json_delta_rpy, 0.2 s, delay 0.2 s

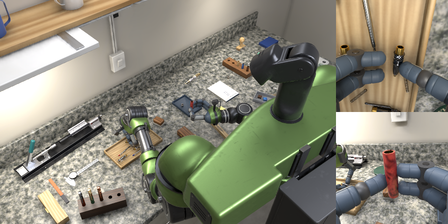R 609 -196 162, 89 46 0, 46 -89 0, 9, tips 0 -13 129, 12 13 130, -12 13 130. L 702 67 10, 0 0 -100, 100 10 0, 15, tips 0 17 131, 12 -15 131, -12 -15 131. Base. Camera -263 502 1206, 60 -40 -70, -56 -83 -1

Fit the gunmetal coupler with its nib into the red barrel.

{"right": {"grip": 0.00}, "left": {"position": {"x": -1.2, "y": -0.2, "z": -1.5}, "grip": 0.13}}
